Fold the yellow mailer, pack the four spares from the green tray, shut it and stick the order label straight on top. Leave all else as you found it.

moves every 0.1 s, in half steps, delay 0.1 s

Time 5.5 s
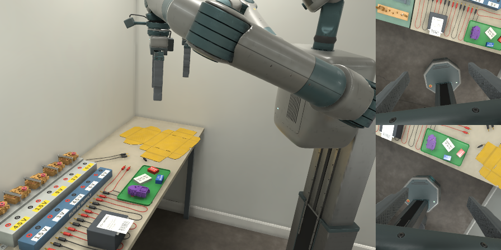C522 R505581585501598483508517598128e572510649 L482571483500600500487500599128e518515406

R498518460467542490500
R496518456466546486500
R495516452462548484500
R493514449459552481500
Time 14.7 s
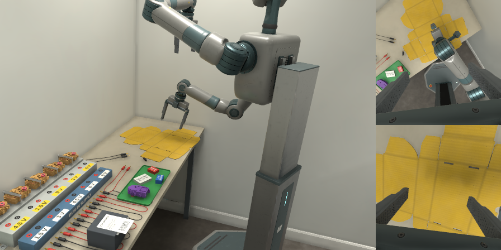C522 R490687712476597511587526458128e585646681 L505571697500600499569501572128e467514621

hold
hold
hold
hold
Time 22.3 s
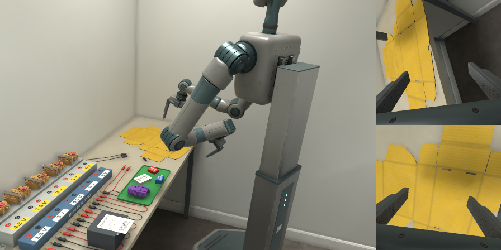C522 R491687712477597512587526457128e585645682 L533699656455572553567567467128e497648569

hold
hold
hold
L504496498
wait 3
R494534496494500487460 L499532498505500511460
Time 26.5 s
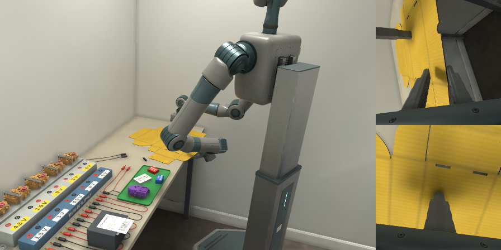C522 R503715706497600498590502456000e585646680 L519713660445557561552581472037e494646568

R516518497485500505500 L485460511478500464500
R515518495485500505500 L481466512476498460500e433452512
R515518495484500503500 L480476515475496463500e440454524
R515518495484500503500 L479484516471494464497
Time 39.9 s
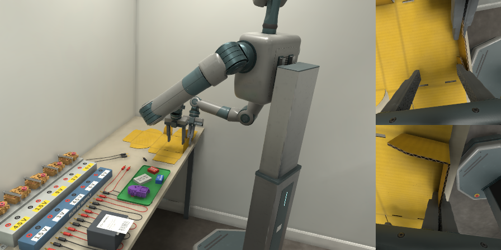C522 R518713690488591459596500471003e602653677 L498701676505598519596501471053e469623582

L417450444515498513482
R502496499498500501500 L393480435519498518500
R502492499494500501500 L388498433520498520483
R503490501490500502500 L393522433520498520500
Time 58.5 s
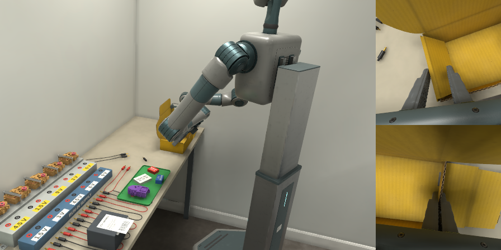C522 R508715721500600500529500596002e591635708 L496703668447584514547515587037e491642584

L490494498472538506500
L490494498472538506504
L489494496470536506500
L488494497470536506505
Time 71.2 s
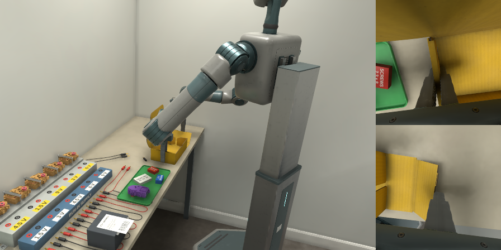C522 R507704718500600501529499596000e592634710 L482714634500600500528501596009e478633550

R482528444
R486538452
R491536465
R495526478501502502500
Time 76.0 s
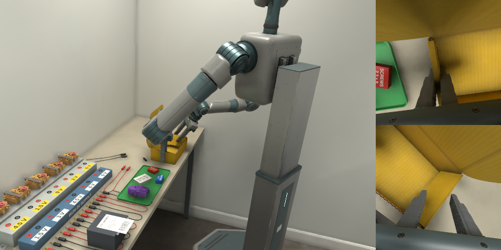C522 R498701686449584519470462587059e608640710 L482714634500600500528500596009e478632550

R487494506529466487506
R485494506529466487500
R481494506531466486504
R480500509531468486500
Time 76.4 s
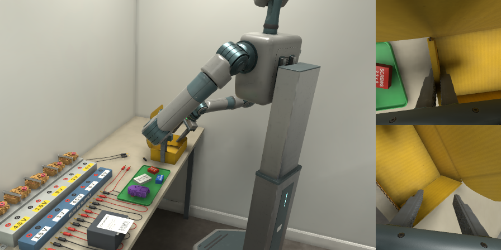C522 R495700687450584522450451572069e601636713 L482714634500600500528501596009e478632550

R479502511531470486503
R489508514526476489500
R499516518520480491500
R509520520515482494500
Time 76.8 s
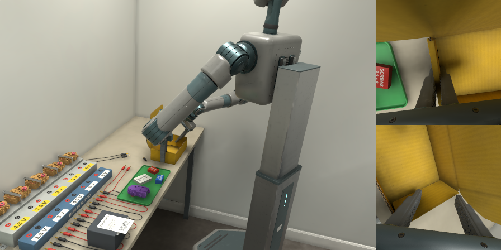C522 R492700686451583527436445554073e595633714 L482714634499600500528500596009e478633550

R511524521514482492505
R513526520514484492500
R512526517514486492504
R513530514511490495500
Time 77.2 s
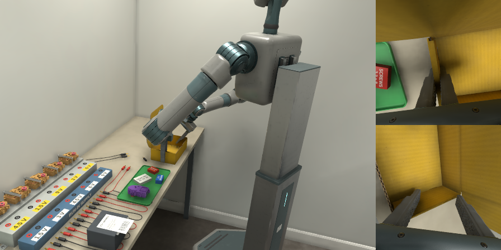C522 R492703687451583527429444543081e595631715 L482714634500600500528500596009e478633551

R512532512507496497503
R512536512
R514540511
hold
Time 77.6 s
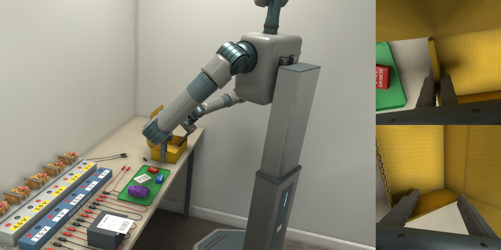C522 R492704687449582527428442539085e596632715 L482714634500600500528500596009e478633551

hold
R514534511
hold
hold
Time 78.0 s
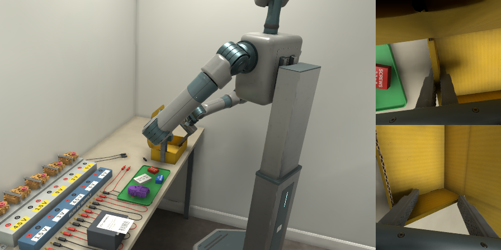C522 R492705687448581528429441538085e596633714 L482714634500600500528500596009e478633551

hold
R511514506497506493500
R509496500493510494503e494496501 L503520497497500499517
R505480491488518497500e489498496 L501510497
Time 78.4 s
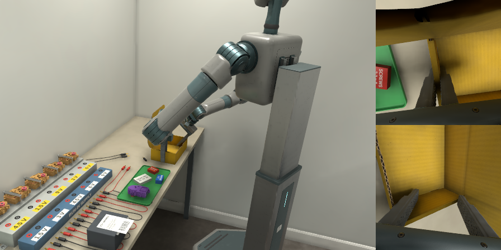C522 R493705687449581528429442539086e596633714 L482714634499600500528500596017e478633551

R500462485482524499478e489498494 L498490501
R502432490476522495500e488482512 L499448503
R512412512473516488466e492458541 L500410500502500504507
R520412550475504483500 L500382491506500513500
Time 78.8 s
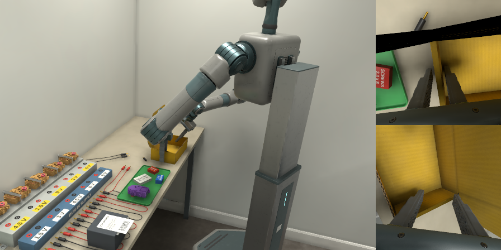C522 R493696687455586524433450554053e595630717 L481709634500600500528500596033e476631550

R521430583482494477492 L498380475508498523519
R518452606488486477500 L492412440507494527500
R510464613490482478493 L482452403506490524506
R493474614492482477500 L472488375502490514500
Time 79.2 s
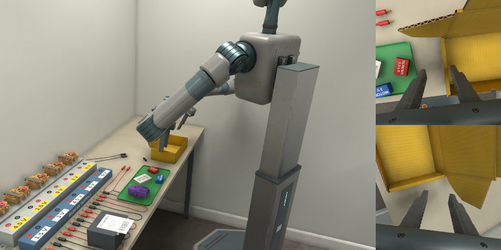C522 R495686703466593514424464554038e596618729 L480693626486599504526500597058e473625540

R472478610494482476492 L465504365501492506505
R453484608495482478500 L461510364e492416377
R445486600496482480500 L461512364500496500506
R460490569496488486500 L460512367
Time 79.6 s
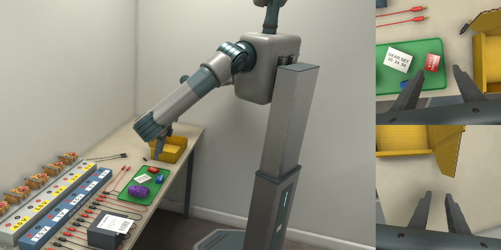C522 R489683721477597507414477546030e587607733 L474694603483599504522500598069e473612518

L462510366500496500505
R500498509 L463510365
R505498502 L463510365500498500506
L464510367500498500500
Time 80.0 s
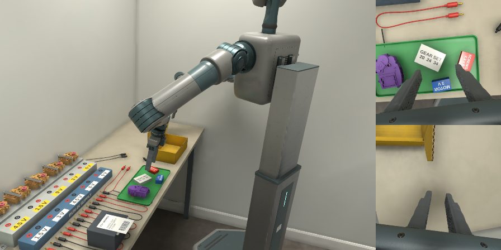C522 R486682725480598505412480544030e583604732 L467696580483599503520500598080e473593501

L460510367500496500505
L460510367
L463508374
L476504410
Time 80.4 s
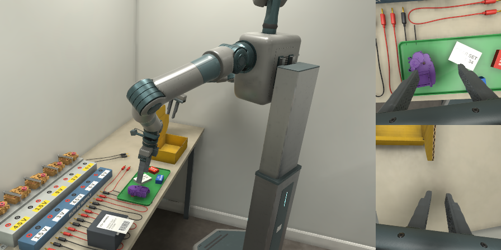C522 R486682725480598506413480544030e583605732 L460698557483599503519500598085e473574492

hold
hold
hold
hold
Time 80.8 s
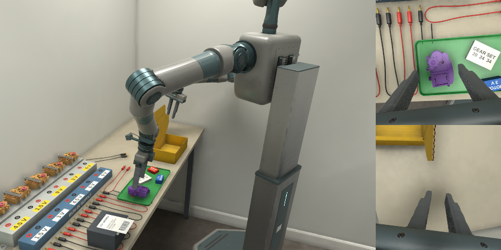C522 R486682725480598506413480544030e583605732 L458698551483599503519500598085e473569492

hold
hold
L504500500
hold
hold
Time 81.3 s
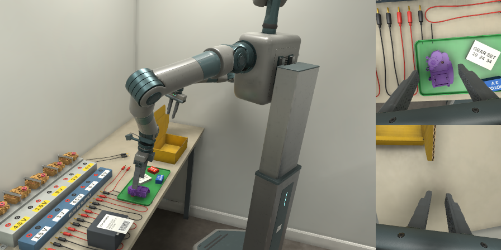C522 R486682725480598506413480544030e583605732 L459699551483599503519500598085e473569492

hold
L503526501
L503554501
L503568501
L503560501
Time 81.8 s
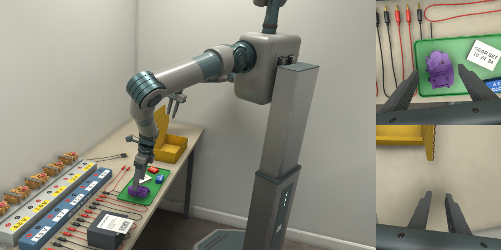C522 R486682725480598506413480544030e583605732 L459704551484599503519500598085e474576492

L503546501
L504534500
L504520500
hold
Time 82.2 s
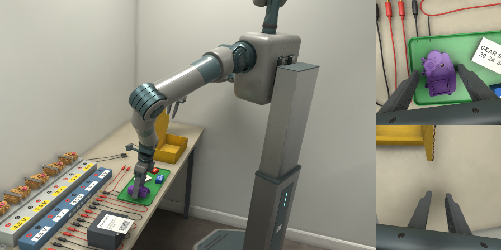C522 R486682725480598506413480544030e583605732 L459712552484599503519500598085e475583493

hold
L502498499498498501497
hold
L503498501500500500497
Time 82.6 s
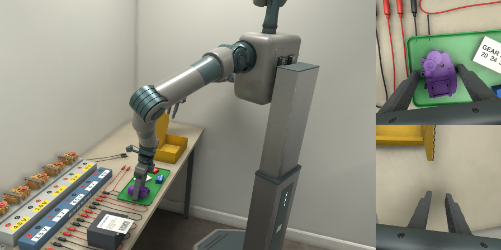C522 R486682725480598506413480544030e583605732 L459713551483599503518500598082e476584493

hold
L502498499501500502497
hold
L502498499500500500497
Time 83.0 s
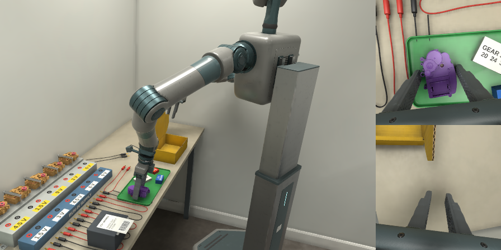C522 R486682725480598506413480544030e583605732 L459713552483599503518500598076e476583493

L503498501500500500500
L503498501500500500497
hold
L504496500500500500497
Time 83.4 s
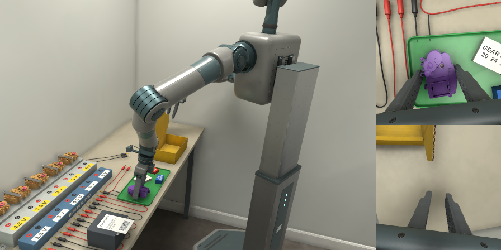C522 R486682725480598506413480544030e583605732 L459713552483599503518500598070e476584493

hold
hold
L502498499
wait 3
L503466501
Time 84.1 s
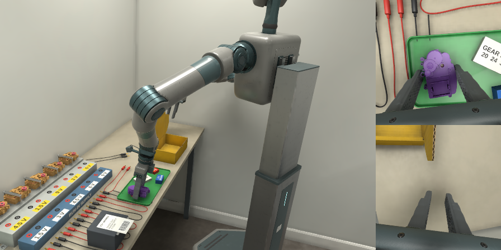C522 R486682725480598506413480544030e583605732 L459713552483599503518500598069e476583493

L504434505
L509408526
L519408555
L532430589500502500500
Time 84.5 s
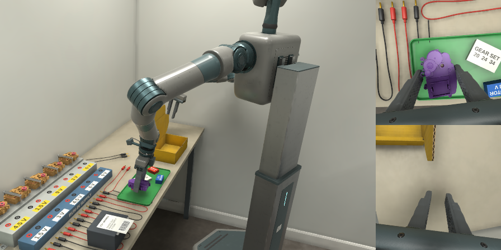C522 R486682725480598506413480544030e583605732 L460701555483599503518500598069e474575492

L540456611500504500500e494566531
L544476627e496600545
L544482631500504500500
L545482633
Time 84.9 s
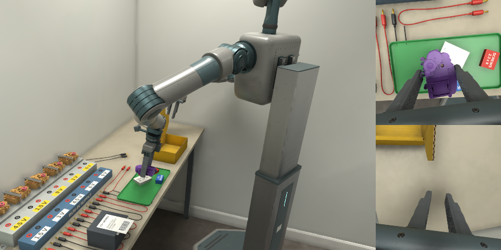C522 R486682725480598506413480544030e583605732 L466695575483599503520500598069e473589499

L545482633500504500500
L545482633
L545484633501504502500
L545484633
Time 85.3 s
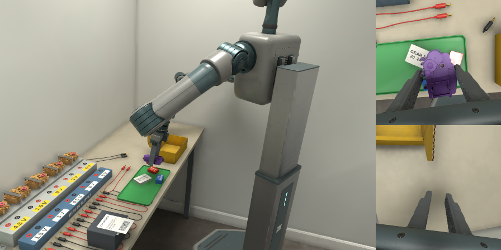C522 R486682725480598506413480544030e583605732 L473692598483599503522501598069e473609514

L545484633501504502500e500590626
L544486631
L542488632500504500500
L538492634
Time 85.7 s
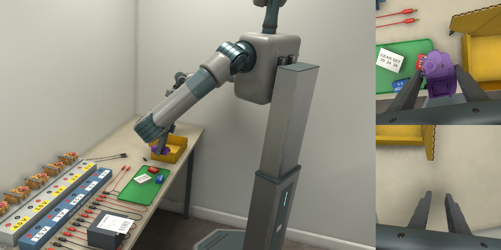C522 R486682725480598506413480544030e583605732 L480691621483598504524501597069e473624536

L535496635500504500500
L533500636502506499500
L533502636e517532641
L532502634503506501500
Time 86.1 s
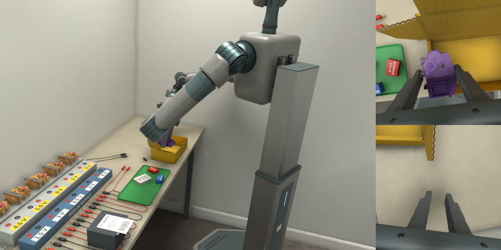C522 R486682726480598506413480544030e583605732 L485691644484599504526500596069e476632559

L530502635
L532504634501506502500
L529502627
L521500589
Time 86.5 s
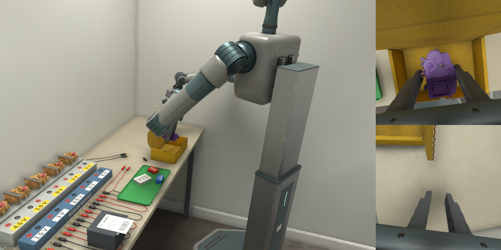C522 R486682726480598506413480544030e583605732 L490692668483599504529501596069e481635583

L513498545
L505498511
L502498499
hold
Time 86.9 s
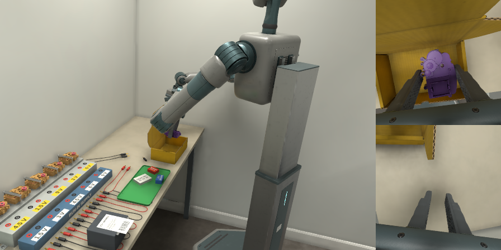C522 R486682726480598506413480544030e583605732 L491692674483598505529501596069e483635588

hold
hold
hold
L501498497
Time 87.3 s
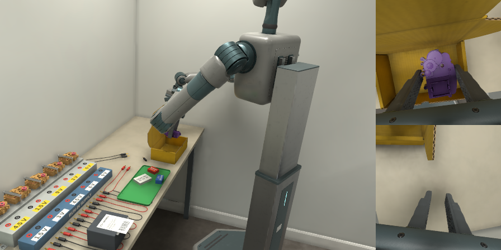C522 R486682726480598506413480544030e583605732 L491692674483598505529500596069e483635588

hold
hold
R502498499
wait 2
L500536500
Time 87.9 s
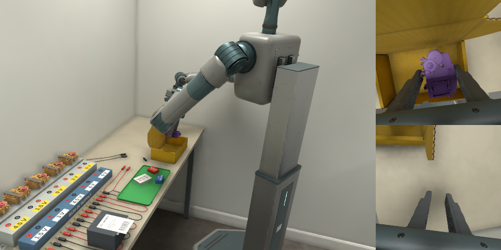C522 R486682726480598506413480544030e583605732 L491692673483598505529500596069e483635588

L500572500e514512498
L502598499e520518496
L500594500e521516498
L501578497
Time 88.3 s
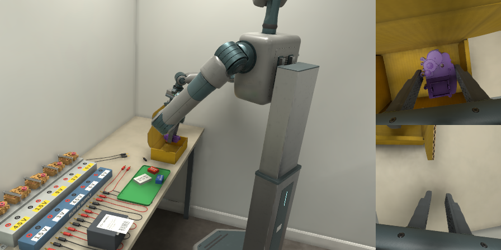C522 R486682726480598506413480544030e583605732 L491704674483598505529501596069e486638587

L501556497
L501530497
L502512499500500500510
hold
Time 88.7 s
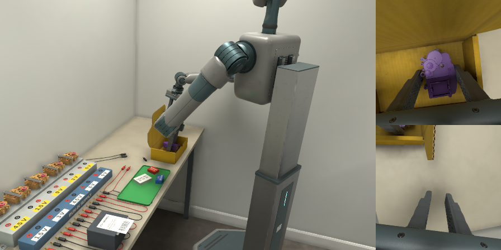C522 R486682726480598506413480544030e583605732 L491713674483598505529500596069e488639587

hold
hold
L502494499
L501476497
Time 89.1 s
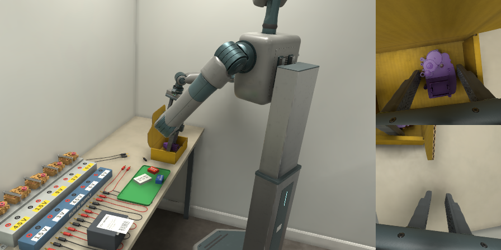C522 R486682726480598506413480544030e583605732 L491713674483598504529501596079e488639587

L501454497
L502426499
L500406496
L492396482500502500500
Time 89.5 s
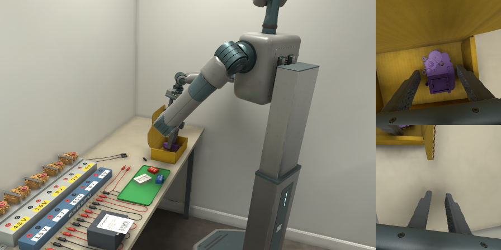C522 R486682726480598506413480544030e583605732 L491705674483598505529500596079e485637587

L484404459500506500503e456470473
L474436426500512500500e448470435
L462468397500516500500
L456492378500518500500
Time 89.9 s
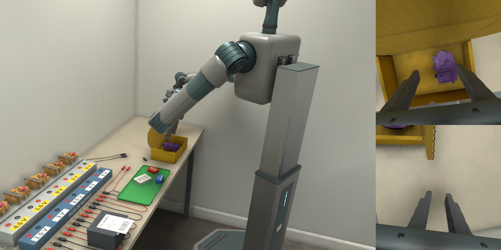C522 R486682726480598506413480544030e583605732 L488691666483598506533500594082e477633577

L453500372499518498505
L453502372499518498500
L454504374498518501500
L454506374498518501500
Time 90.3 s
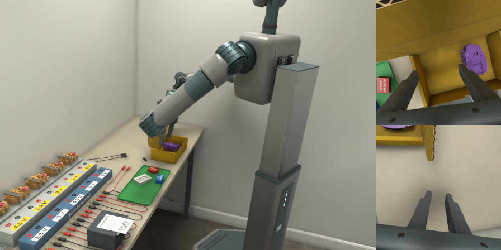C522 R486682725480598506413480544030e583605732 L480691644485598508544500590087e471627553

L456508373498518501500e474434370
L458510372500520500500
L460514371500520500500
L462518373500520500500
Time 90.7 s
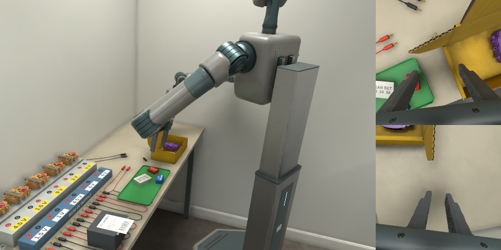C522 R486682726480598506413480544030e583605732 L472692623485598509553500585087e468615530

L462520373500518500500
L463522374500518500500
L462522373498518501500
L462522373498520501500
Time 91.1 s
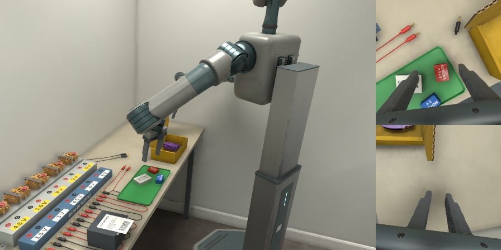C522 R486682725480598506413480544030e583605732 L465696601486598511563500578087e469600511

L465520380500518500500
L476512414500514500500
hold
hold
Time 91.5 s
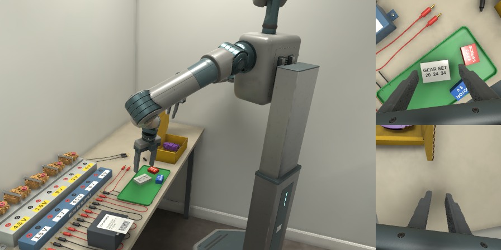C522 R486682725480598506413480544030e583605732 L460700582487598512570500571087e470588502

hold
hold
hold
hold
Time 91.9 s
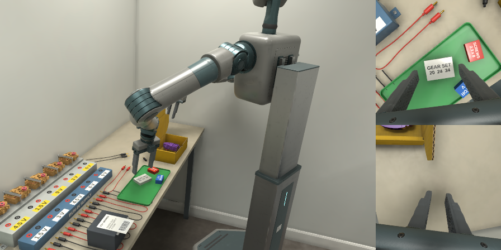C522 R486683726480598506413480544030e583605732 L459700582488598512570500571087e470588502

hold
hold
L504498500
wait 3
L503526501500498500500
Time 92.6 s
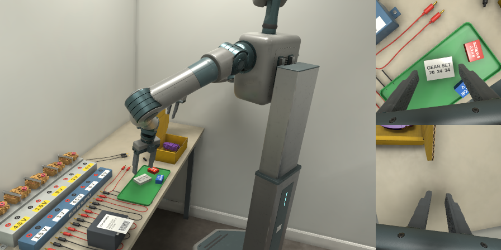C522 R486682726480598506413480544030e583605732 L460700582487598512570500571087e470588502

L503552501500496500500
L504566500
L504560500
L504546500
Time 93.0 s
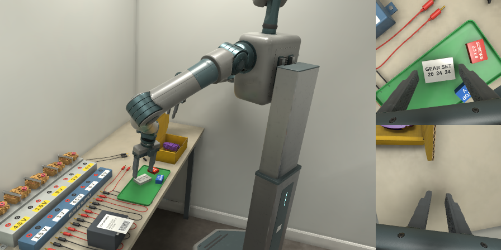C522 R486682726480598506413480544030e583605732 L460708582488599512569500572087e471595504

L504534500
L502520499
hold
hold
